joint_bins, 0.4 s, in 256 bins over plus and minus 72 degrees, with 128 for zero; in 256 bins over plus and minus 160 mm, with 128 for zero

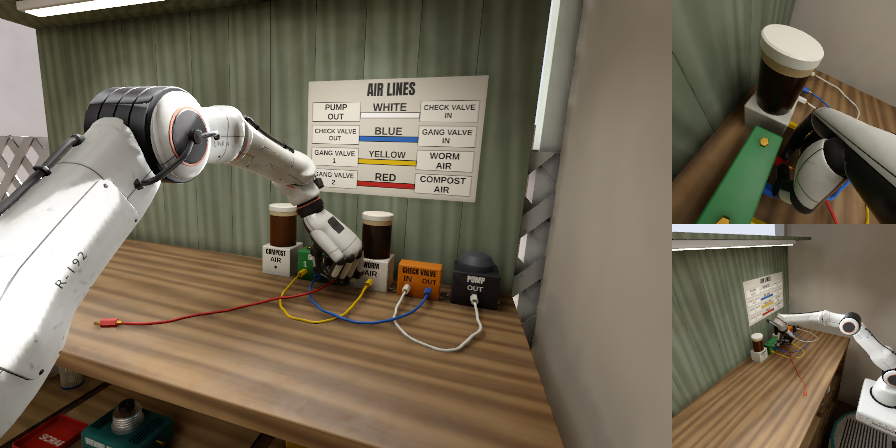R joints -4 41 62 -51 83 85, 806 -34 19, 23 21 -95, -3 -98 -22, 0, tips 23 51 155, 26 78 158, 9 64 89, -14 61 79, -31 59 72. Torso joints 376. Base. Camera 7 -312 329, 93 32 -19, 34 -94 4

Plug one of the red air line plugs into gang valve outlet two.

128 130 125 128 129 127 0 126 127 128 128 128 128 128 128 128 128 128 128 128 128 128 128 128 128 128
